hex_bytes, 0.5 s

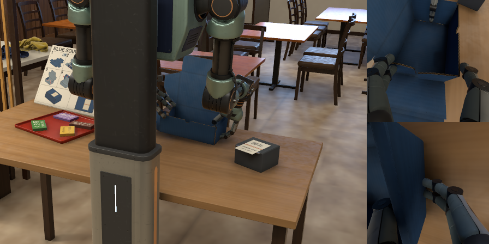R 183 697 1827, -25 95 17, 90 29 -33, 4, tips 0 -24 143, 12 -3 144, -12 -3 144. L -49 616 1893, 69 71 -16, -22 0 -97, 119, tips 0 69 146, 12 -68 146, -12 -68 146. Base. Camera 715, 1 33 94, 100 -3 0

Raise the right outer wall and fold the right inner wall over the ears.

7F481A842800800800FFF8008008008008008008008008008238087C880080080084080064782080096182C80094C826800800800
